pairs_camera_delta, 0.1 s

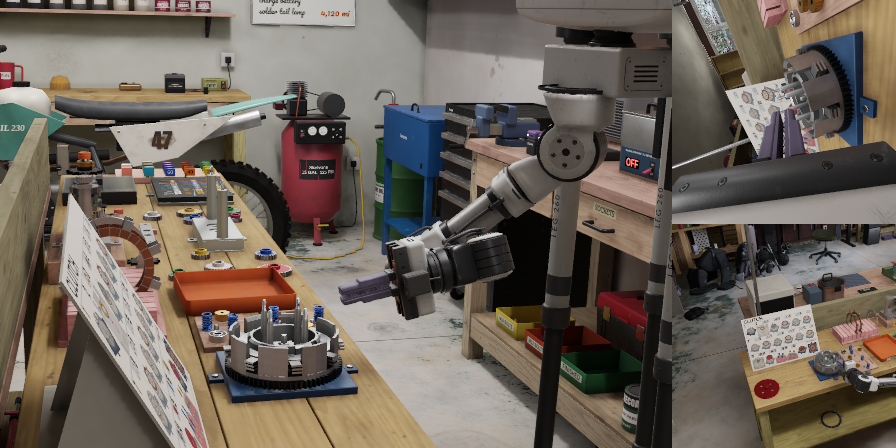R 18 103 1394, -95 23 -19, 19 96 21, 4. Base. Camera 511, 2 -98 -22

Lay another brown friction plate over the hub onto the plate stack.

position x=-25 y=-16 z=+21 rotation rx=-7.7 ry=+3.2 rz=-2.1 grip=+12 | base forward=+0 left=+0 turn_left=+0.0
